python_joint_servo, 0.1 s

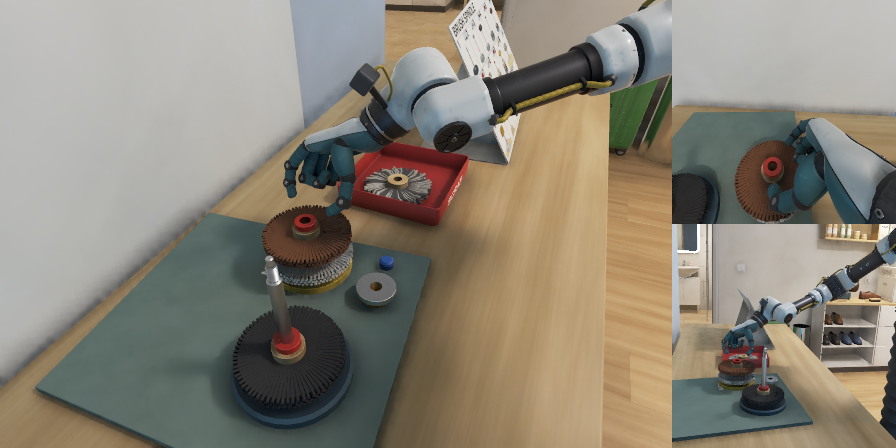R joints -9 53 81 37 -29 71, 449 -588 898, 46 32 -83, 57 -82 0, 41, tips 14 8 117, 15 86 118, 6 44 74, -10 40 66, -22 40 59. Torso joints 435. Base. Camera 513 -91 1250, -15 -77 -62, -97 24 -6
arm.servo_j([-0.152, 0.928, 1.410, 0.651, -0.502, 1.235])
arm.gripper.move(0.041)
arm.move_thumb(0.014, 0.008, 0.117)
arm.move_index(0.015, 0.086, 0.118)
arm.move_middle(0.006, 0.044, 0.074)
arm.move_ring(-0.010, 0.040, 0.066)
arm.move_little(-0.022, 0.040, 0.059)
torso.move(0.435)
base.move(0.000, 0.000, 0.000)

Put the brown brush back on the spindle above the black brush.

arm.servo_j([-0.117, 0.889, 1.382, 0.644, -0.509, 1.194])
arm.gripper.move(0.034)
arm.move_thumb(0.015, 0.013, 0.109)
arm.move_index(0.015, 0.080, 0.110)
arm.move_little(-0.021, 0.040, 0.059)
